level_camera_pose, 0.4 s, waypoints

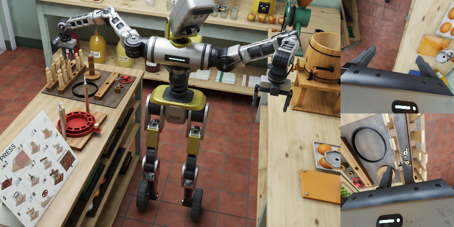R -543 1096 1968, 1 100 0, -96 0 27, 28. L 438 846 1210, 0 100 0, 98 0 -20, 110. Base. Camera 1273, 3 60 80, 100 -5 0
R364774742501600500404500527028 L610712553500600500598500480110 B500500500

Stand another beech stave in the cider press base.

R364791742500600500404500527028
